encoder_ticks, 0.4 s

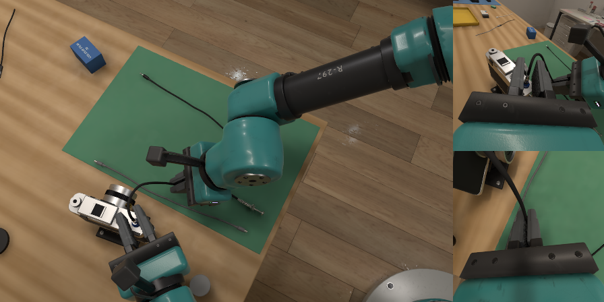R joints -3 62 68 155 -17 -9, 849 -67 46, 57 19 -80, 43 -90 10, 3. L joints -1 65 60 104 41 41, 881 29 135, 71 -70 -6, -71 -71 -1, 16. Camera 710 102 712, 12 -36 -93, -95 -32 0
2018,2756,2816,3807,1856,1944,3,2041,2785,2733,3235,2511,2518,16

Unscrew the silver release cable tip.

2018,2756,2816,3807,1856,1944,0,2046,2879,2477,2901,2757,2840,16
